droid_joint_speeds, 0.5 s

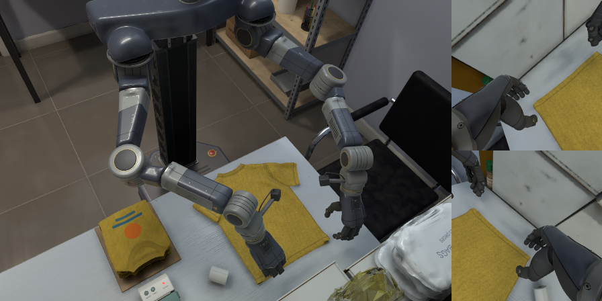R joints 22 78 -79 55 71 -61 24, 668 -99 106, -16 13 -98, 97 21 -13, 52, tips 15 13 124, 21 80 125, 4 80 125, -13 81 121, -28 83 109. L joints 21 78 -78 45 74 -59 14, 694 132 96, -16 -12 -98, -97 21 13, 50, tips 15 -14 125, 21 -79 125, 4 -79 125, -12 -80 122, -28 -82 109. Torso joints 504. Base. Camera 875 -441 1070, -48 36 -80, 52 85 7

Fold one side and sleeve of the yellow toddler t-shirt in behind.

[0.08, 0.02, -0.08, 0.50, -0.04, 0.02, 0.00, 0.46, 0.000, 0.000, 0.000, 0.000, 0.000, 0.000, 0.000, 0.000, 0.000, 0.000, 0.000, 0.000, 0.000, 0.000, 0.000, 0.09, -0.04, 0.05, 0.11, 0.10, 0.03, -0.50, 0.53, 0.001, -0.005, -0.002, 0.000, 0.001, 0.000, 0.000, 0.002, 0.002, 0.000, 0.005, 0.000, 0.000, 0.005, 0.000, 0.001, 0.000, 0.000, 0.000]
